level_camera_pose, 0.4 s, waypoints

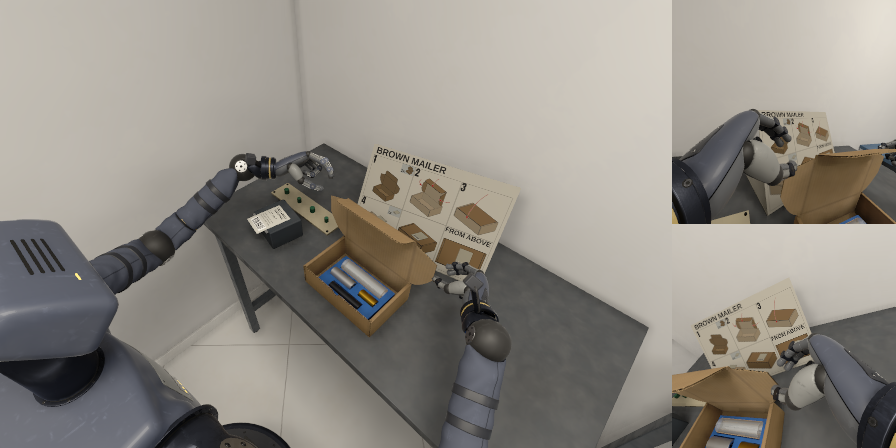R 242 672 494, -49 50 71, 82 0 57, 30, tips 14 24 124, 23 69 125, 6 69 125, -10 40 66, -22 39 59. L -40 613 769, 79 47 -40, -60 46 -65, 30, tips 15 -25 124, 24 -69 126, 6 -69 125, -10 -40 66, -21 -39 59. Base. Camera 865, -1 71 70, 100 1 0
R560668374451550571582500557030t500500500i500500500m500500500r500500500l500500500 L490653442579547460440546435030t500500500i500500500m500500500r500500500l500500500 B500500500

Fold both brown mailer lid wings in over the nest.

Rm500500499r499500500l500501500 L489668445571550450442500418030l500500499
